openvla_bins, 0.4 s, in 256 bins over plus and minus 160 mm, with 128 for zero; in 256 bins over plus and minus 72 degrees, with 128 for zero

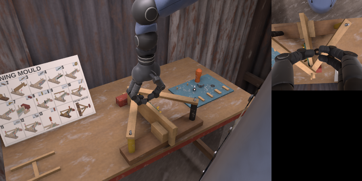R 43 39 933, 3 81 59, -92 25 -29, 10, tips 0 -18 158, 15 15 160, -15 15 161. Base. Camera 1593, -3 -81 -59

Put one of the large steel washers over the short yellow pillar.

89 183 81 128 120 122 0 128 127 129 128 128 128 128 129 128 128 128 128
